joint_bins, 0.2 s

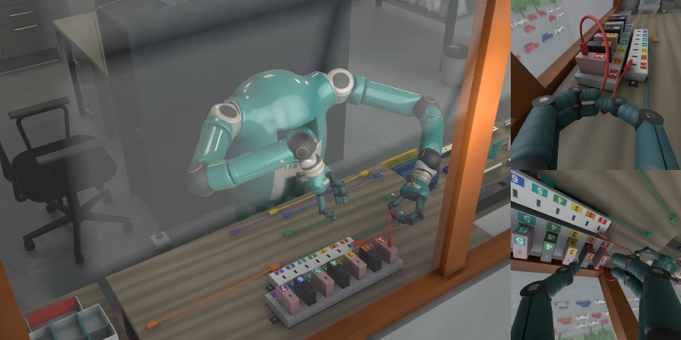R joints 83 62 -42 103 94 -87 -60, 511 -138 204, 22 37 -90, -50 83 22, 45, tips 0 -32 146, 12 31 147, -12 31 147. L joints 64 63 -56 100 -70 29 -138, 556 79 84, 36 -81 -47, -93 -32 -16, 0, tips 0 7 130, 12 -3 131, -12 -3 130. Torso joints 467. Base. Camera 1543 -1010 1233, -72 42 -55, 53 85 -4

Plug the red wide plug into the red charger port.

128 128 128 128 128 128 128 93 128 128 128 128 128 128 128 128 128 136 133 125 132 125 130 145 1 128 128 128 128 128 128 128 128 128 128 128 128 128
